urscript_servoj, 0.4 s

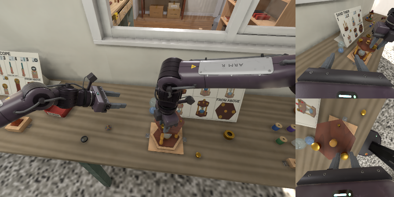R joints 105 16 -111 98 -71 12 58, 452 -26 1010, 0 0 -100, -91 -42 0, 31. L joints 37 76 -46 116 -34 9 -113, 525 174 1074, 48 -70 -53, -82 -57 0, 64. Torso joints 808. Base. Head 6 47. Camera 135 11 1519, 68 7 -73, 10 -99 0
servoj([1.8380, 0.2738, -1.9410, 1.7187, -1.2372, 0.2041, 1.0049]) # right
rq_move(183) # right
servoj([0.6474, 1.3187, -0.8088, 2.0242, -0.5892, 0.1508, -1.9637]) # left
rq_move(107) # left
set_torso([0.808])
set_base([0.000, 0.000, 0.0000])
set_head([0.1045, 0.8186])

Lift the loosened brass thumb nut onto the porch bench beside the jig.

servoj([1.8275, 0.2763, -1.9294, 1.7118, -1.2491, 0.2054, 1.7038]) # right
rq_move(222) # right
set_base([0.000, 0.000, -0.0001])
